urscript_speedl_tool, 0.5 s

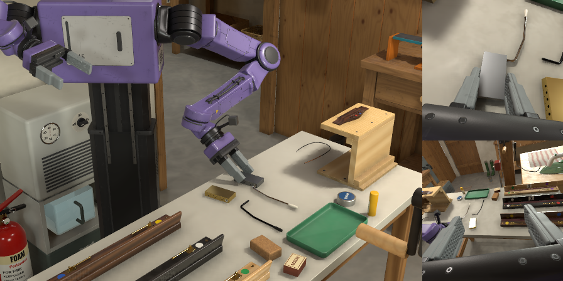R -342 506 1374, 82 31 -47, -51 5 -86, 94. L 89 837 1460, 64 64 -42, -54 0 -84, 39. Camera 857, 0 45 89, 100 1 0

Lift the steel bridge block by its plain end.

speedl(in_tool([-0.003, 0.000, 0.010, 0.03, -0.01, -0.03]), a=5) # right
rq_move(0) # right
speedl(in_tool([0.099, 0.077, -0.018, -0.11, 0.03, 0.12]), a=5) # left
rq_move(175) # left
